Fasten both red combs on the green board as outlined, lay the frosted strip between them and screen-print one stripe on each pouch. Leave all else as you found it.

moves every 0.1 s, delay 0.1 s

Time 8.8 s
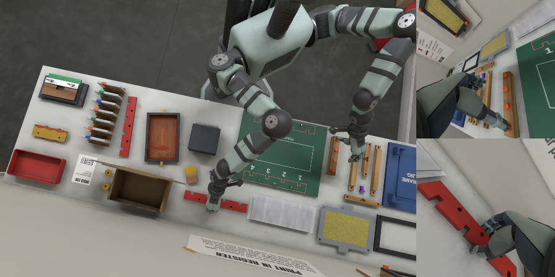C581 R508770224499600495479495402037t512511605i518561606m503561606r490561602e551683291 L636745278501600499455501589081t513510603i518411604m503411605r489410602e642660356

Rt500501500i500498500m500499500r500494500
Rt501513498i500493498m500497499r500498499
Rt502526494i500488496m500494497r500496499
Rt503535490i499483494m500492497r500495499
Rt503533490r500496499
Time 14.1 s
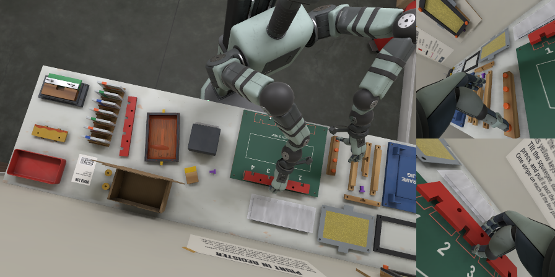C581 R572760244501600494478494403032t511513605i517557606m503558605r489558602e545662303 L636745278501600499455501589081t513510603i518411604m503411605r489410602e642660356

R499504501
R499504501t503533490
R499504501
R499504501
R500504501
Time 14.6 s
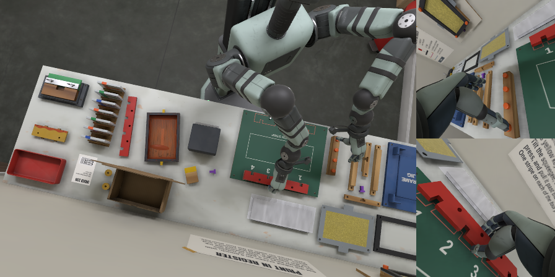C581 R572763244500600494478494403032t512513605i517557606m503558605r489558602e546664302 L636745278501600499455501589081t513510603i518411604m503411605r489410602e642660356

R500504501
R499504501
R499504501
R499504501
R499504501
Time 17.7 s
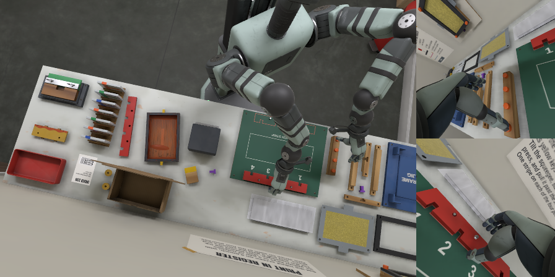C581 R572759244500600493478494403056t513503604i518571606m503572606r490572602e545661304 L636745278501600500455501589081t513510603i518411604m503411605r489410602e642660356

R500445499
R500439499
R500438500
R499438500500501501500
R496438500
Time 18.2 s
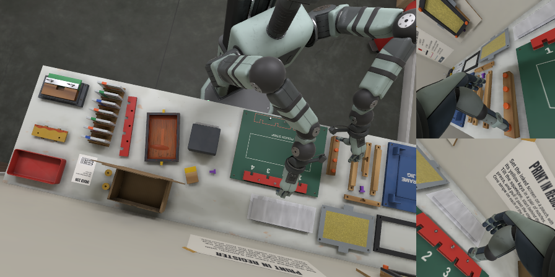C581 R572729244501600493478493403052t513507604i518571606m503572606r490572602e536649316 L636745278501600500455501589081t513510603i518411604m503411605r489410602e642660356

R483447498501504501500
R464461496502510503500
R449477495503514504500
R442491495503516505500
R439498494503516505500
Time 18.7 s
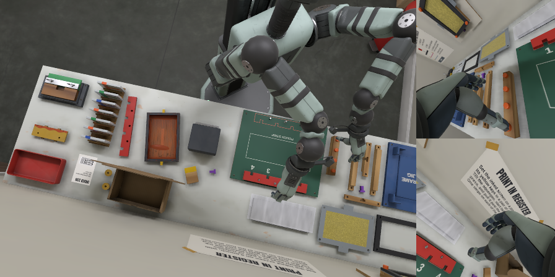C581 R558705243496600496466495406052t513507604i518571606m503572606r490572602e530644325 L636745278501600499455501589081t513510603i518411604m503411605r489410602e642660356

R438499494503516505500
R438499495503517505500
R439500495504517505500
R439499495504516505500
R439499495504516504500
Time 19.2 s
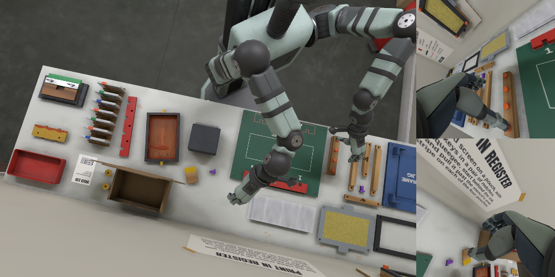C581 R524705239488599506439497421052t513507604i518571606m503572606r490572602e526644322 L635745278501600499455501589081t513510603i518411604m503411605r489410602e642660356

R439499494504517504500
R438500494505517503500
R439499494505516503500
R439499495505516503500
R439500495505516503500
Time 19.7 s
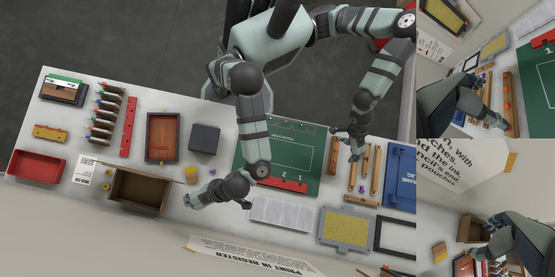C581 R490705236486597519417499444052t513507604i518571606m503572606r490572602e522649309 L635745278501600499455501589081t513510603i518411604m503411605r489410602e643660356

R439502495505516503500
R447514496504514502500
R459533497503511502500
R475548499502507502500
R490555502
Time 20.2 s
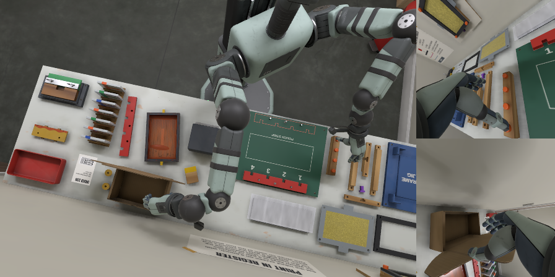C581 R461712233489594532405500468052t513507604i518571606m503572606r490572602e515663291 L635745278501600500455501589081t513510603i518411604m503411605r489410602e642660356

R499553503
R502546502
R502536502
R501524501
R500512501
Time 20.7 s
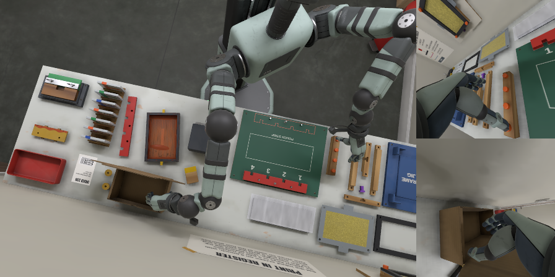C581 R458739233489594533404499471052t513507604i518571606m503572606r490572602e508669286 L635745278501600499455501589081t513510603i518411604m503411605r489410602e643660356

R501504502
hold
hold
hold
hold
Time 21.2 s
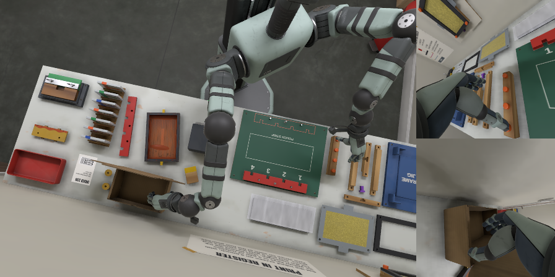C581 R458742233489594533404499471052t513507604i518571606m503572606r490572602e508671285 L635745278501600500455501589081t513510603i518411604m503411605r489410602e643660356

hold
hold
R501498502
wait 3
R500501502
R500503502
R501504502
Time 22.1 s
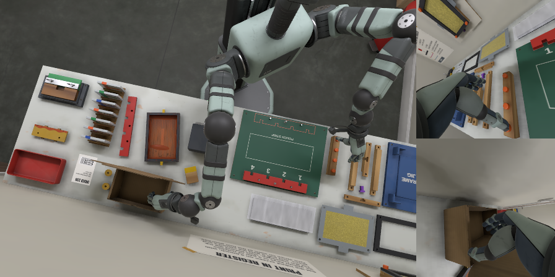C581 R458742233489594532404499471052t513507604i518571606m503572606r490572602e508670285 L635745278501600500455501589081t513510603i518411604m503411605r489410602e643660356

R501505501500500499500
R500505501
R500505502
R501505502
R501505502
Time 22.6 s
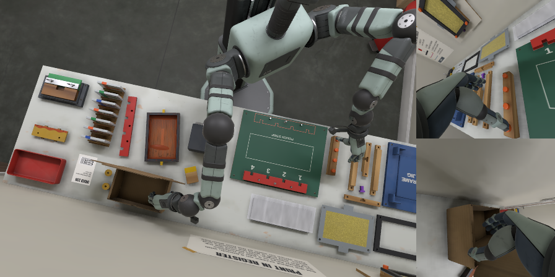C581 R458746233490594533404500471052t513507604i518571606m503572606r490572602e507672285 L635745278501600500455501589081t513510603i518411604m503411605r489410602e643660356

R501504502
R500504501
R500505501
R501505502
R501504502
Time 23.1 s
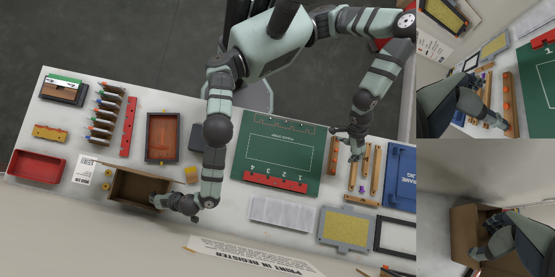C581 R458749233490594533404500471052t513507604i518571606m503572606r490572602e506673284 L635745278501600500455501589081t513510603i518411604m503411605r489410602e643660356

R500504502
R500505502
R501505501
R502504501
R503503501
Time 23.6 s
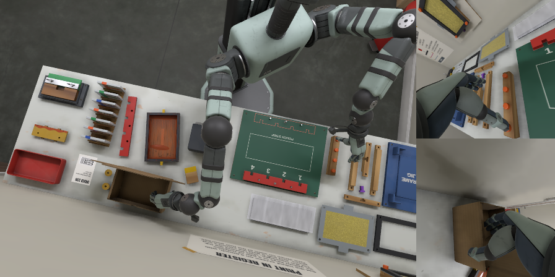C581 R459752233490594533404500471052t513507604i518571606m503572606r490572602e506674283 L635745278501600500455501589081t513510603i518411604m503411605r489410602e643660356

R504502500500500499500
R505501500
R505500500
R505499499
R505499499
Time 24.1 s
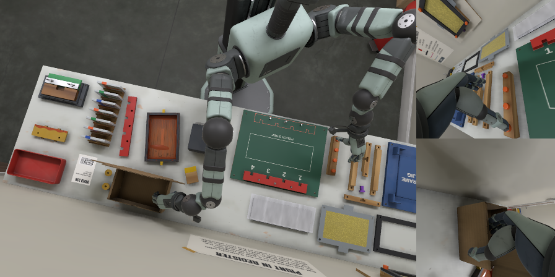C581 R461754232491594533404501471052t513507604i518571606m503572606r490572602e507675282 L635745278501600500455501589081t513510603i518411604m503411605r489410602e643660356

R506499499
R506499499
R506499499
R504499500
Ri500500499
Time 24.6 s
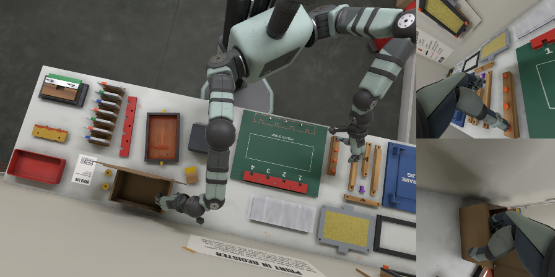C581 R463754231491594533404501471052t513507604i517572606m503572606r490572602e509676282 L635745278501600500455501589081t513510603i518411604m503411605r489410602e643660356

hold
hold
R502499501
R508499499i500500501
R514498496
R517498494
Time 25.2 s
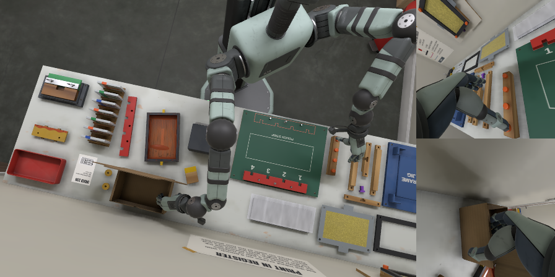C581 R465754230491594533404501471052t513507604i517572605m503572606r490572602e510676281 L635745278501600500455501589081t513510603i518411604m503411605r489410602e642660356

R518499494500500501500
R518499495
R517499494
R517499494
R517499494
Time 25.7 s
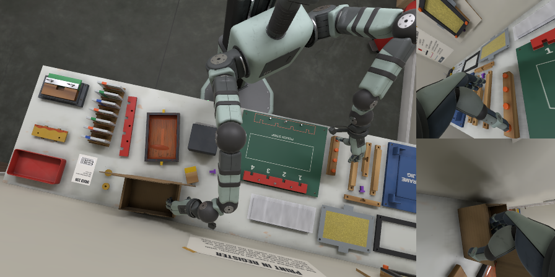C581 R474753226490594533404500471052t513507604i517572606m503572606r490572602e517680280 L635745278501600500455501589081t513510603i518411604m503411605r489410602e642660356

R517499495
R517499495
R514499496
R509498498
R501493501
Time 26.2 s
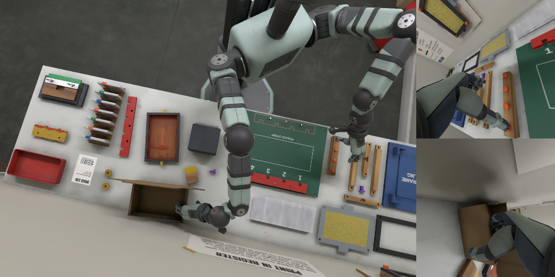C581 R483753223490594533404500471052t513507604i517572606m503572606r490572602e523684279 L635745278501600500455501589081t513510603i518411604m503411605r489410602e642660356

R496486503
R495480504
R497476503
R499479502
R500485502
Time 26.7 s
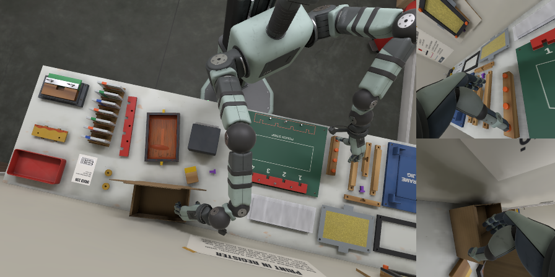C581 R482746223490594533404500471052t513507604i517572606m503572606r490572602e524680280 L635745278501600500455501589081t513510603i518411604m503411605r489410602e642660356

R500492502
hold
hold
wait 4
Li499500500m500506500r500501500
Li498500500m500528495r500517501
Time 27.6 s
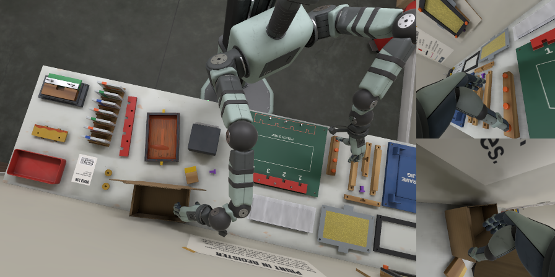C581 R482742223490594533404500471052t513507604i517572606m503572606r490572602e524679281 L635745278501600500455501589081t513510603i518411604m503411605r489410602e642660356

Li496500500m501547477r501544490
Li496500500m502543464r502553464
Lm503524467r502537457
Lr501513466
Lm500502493
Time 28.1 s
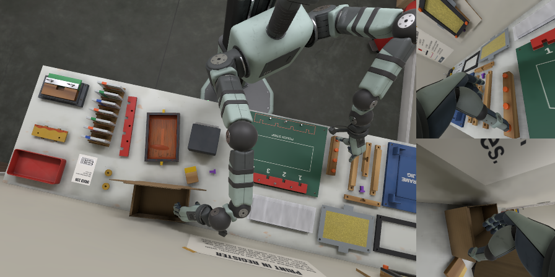C581 R482742223490594533404500471052t513507604i517572606m503572606r490572602e524679281 L635745278501600500455501589061t513510603i513412604m505462572r491466572e642660356

Lm500500495r500499494
R500497502 L499499503500499500500t500499501i500502501
R500484504 L492497508500493500500t500495501i500505501
R501468506 L485495514500486500500t500492501i500508501
R501452509 L481494519500481500500t500489501i500510500
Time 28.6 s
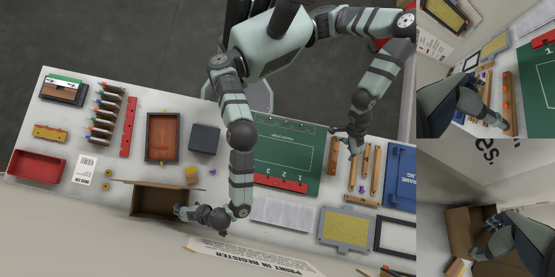C581 R482739223490594533404500471052t513507604i517572606m503572606r490572602e525678282 L634744279501600500451501587058t513509604i513415605m505463563r491466556e641659356

R502442511500500501500 L481494519500481500500t500490501i500510500
R503437511 L485496516500485501500t500493500i500510500
R503437511 L491497511500489501500t500494499i500505500
R503437511 Lt500493499i500504500
R503437512 L499499502t500498500i500505500m500500499
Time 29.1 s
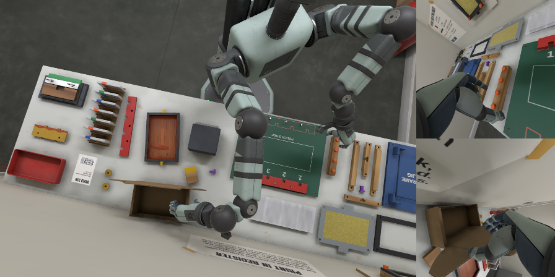C581 R483709228489594533405499470052t513507604i517572606m503572606r490572602e531670288 L625742287500600499427500569037t513496605i513430605m505463563r491466556e630655354

R504441518500501500500 Lt500485499i501520497m500500498r500500498
R505449527 Lt500501500i499500500m500501500r501500500
R507471543 L500499502500500500500t500499499m500500501
R510495555 Li499490501m500500501r500500501
R509522550500500500500 Lt500501500
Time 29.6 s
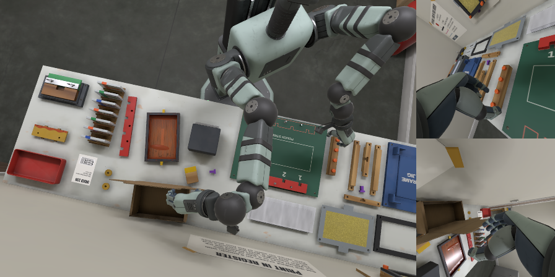C581 R485682240490594533404500471052t513507604i517572606m503572606r490572602e537663297 L625742287500600500427500568027t513489605i513435605m505464562r492466555e629655354

R506541537
R503546525
R502543517
R503532512
R503520509500499500500
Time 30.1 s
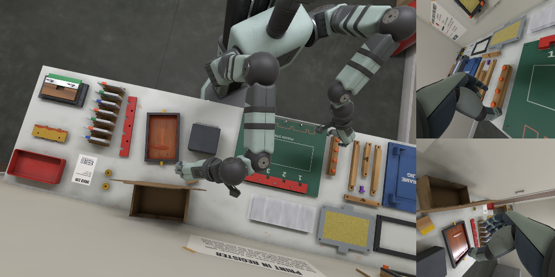C581 R488701259490594533404500471052t513507604i517572606m503572606r490572602e531647317 L625742288500600500427500568029t513490605i512432605m505463562r492466556e629655354

R502509506
R500503503500500500500
hold
R500499501
hold
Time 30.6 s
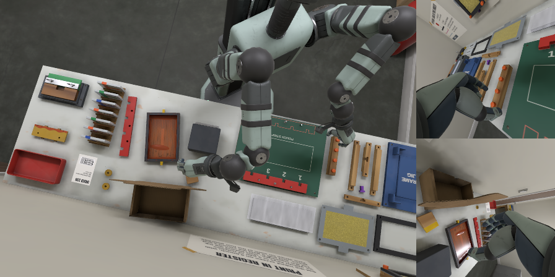C581 R489707261489594533405499470052t513507604i517572606m503572606r490572602e529646319 L625742288500600500427500568029t513490605i512432605m505463562r492466556e629655354

hold
B500498497
B498493488
B495486474
B492478460
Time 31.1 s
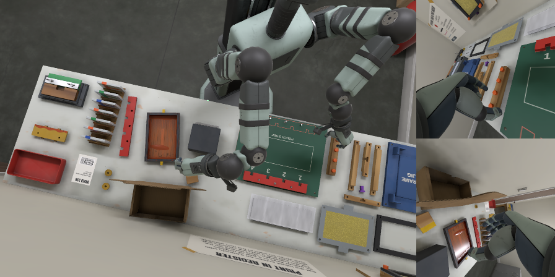C581 R485706262490594533404499473052t513507604i517572606m503572606r490572602e527646319 L622742286499600500428500570029t513490605i512432605m505463562r492466556e627655353

L495498500500500499500 B490471448
B487466438
B486463431
B485461428
B485461429
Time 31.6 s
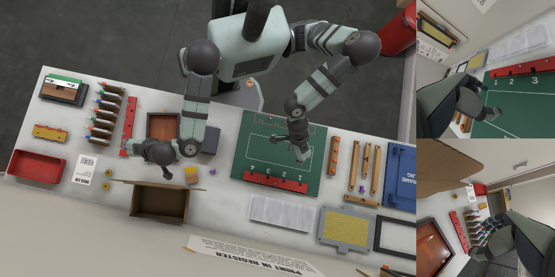C581 R440707279498594534400500495052t513507604i517572606m503572606r490572602e496645324 L578742271500600500446500584029t513490605i512432605m505463562r492466556e602655337

B486463432
B487466437
B489471446
L503500501 B492477457
B495484470
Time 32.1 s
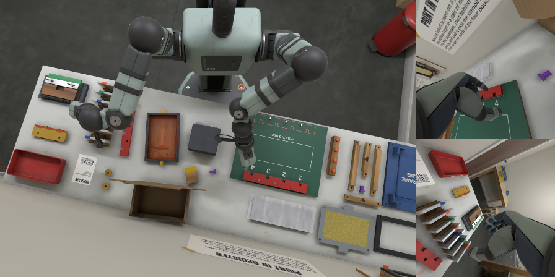C581 R397707307506594534402500518052t513507604i517572606m503572606r490572602e462645339 L530742268500600500467500594029t513490605i512432605m505463562r492466556e567655325

B497492485
B500496493
B502492486
B504484471
B505475457
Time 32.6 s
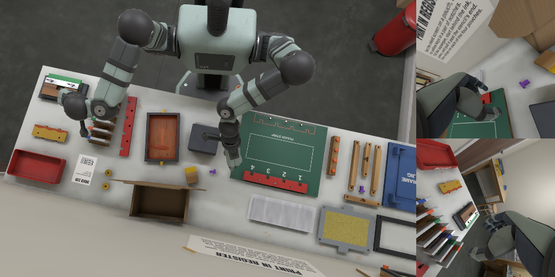C581 R389706316507594534403499525052t513507604i517572606m503572606r490572602e453646344 L519742267499600500473500596029t513490605i512432605m505463562r492466556e557655322

B506468445
B506463436
B507460430
B507459428
B507459429
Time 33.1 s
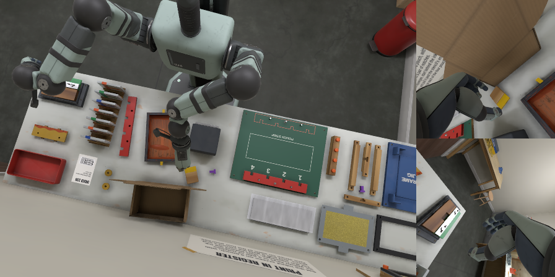C581 R354707344516594531412500547052t513507604i517572606m503572606r490572602e426646355 L469742267500600500496500600029t513490605i512432605m505463562r492466556e523655312

B506461432
B506465438
B505471448
B504478460
B503485473
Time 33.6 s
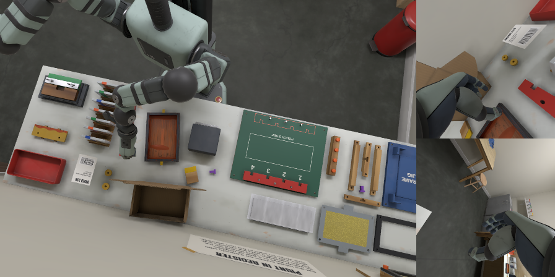C581 R328707380523594526425500566052t513507604i517572606m503572606r490572602e400645375 L422742279500600500519500598029t513490605i512432605m505463562r492466556e484655310

B502493487
hold
hold
hold
hold
